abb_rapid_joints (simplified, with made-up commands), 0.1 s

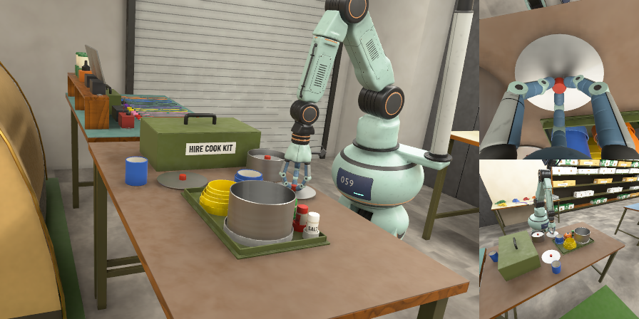R joints 13 26 137 11 10 -59, 302 -76 26, 0 0 -100, 81 58 0, 18, tips 0 -16 146, 15 8 146, -15 9 146. Torso joints 275. Base. Camera 1362 762 490, -66 -70 -28, -74 67 9
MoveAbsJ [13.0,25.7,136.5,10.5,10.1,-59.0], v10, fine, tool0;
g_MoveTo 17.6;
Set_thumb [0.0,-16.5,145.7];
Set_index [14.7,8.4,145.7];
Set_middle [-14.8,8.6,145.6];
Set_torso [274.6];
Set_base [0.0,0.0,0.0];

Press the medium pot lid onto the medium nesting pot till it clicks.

MoveAbsJ [13.0,24.8,136.7,9.9,10.8,-58.4], v40, fine, tool0;
g_MoveTo 2.6;
Set_thumb [0.0,-4.1,138.9];
Set_index [-1.6,-1.0,135.8];
Set_middle [1.2,-0.9,135.7];
Set_base [0.1,0.1,0.0];
